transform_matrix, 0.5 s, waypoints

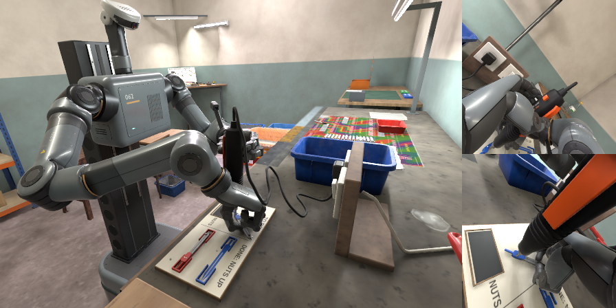R 643 -266 11, -1 -1 -100, 84 54 -2, 0, tips 17 34 108, 24 53 109, 6 45 63, -13 39 58. L 604 -226 186, 14 -99 0, -99 -14 -1, 37, tips 18 -20 124, 26 -75 125, 6 -74 124, -13 -37 60. Base. Camera 816 -664 370, -42 83 -37, 90 43 -5
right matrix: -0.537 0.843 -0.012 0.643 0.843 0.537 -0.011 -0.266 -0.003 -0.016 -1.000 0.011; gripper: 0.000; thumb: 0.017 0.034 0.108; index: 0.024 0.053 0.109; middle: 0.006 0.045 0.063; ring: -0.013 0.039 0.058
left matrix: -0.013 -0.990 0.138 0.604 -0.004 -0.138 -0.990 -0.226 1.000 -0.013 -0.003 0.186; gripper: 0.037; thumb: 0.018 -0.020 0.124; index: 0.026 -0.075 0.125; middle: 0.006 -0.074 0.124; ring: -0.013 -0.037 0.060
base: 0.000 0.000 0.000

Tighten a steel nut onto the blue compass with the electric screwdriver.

right matrix: -0.537 0.844 -0.012 0.643 0.844 0.537 -0.011 -0.266 -0.003 -0.016 -1.000 0.011; thumb: 0.018 0.042 0.104; index: 0.024 0.046 0.104; ring: -0.013 0.040 0.058
left matrix: -0.013 -0.990 0.138 0.604 -0.003 -0.138 -0.990 -0.226 1.000 -0.014 -0.001 0.186; gripper: 0.022; thumb: 0.023 -0.057 0.112; index: 0.024 -0.056 0.120; middle: 0.006 -0.057 0.118
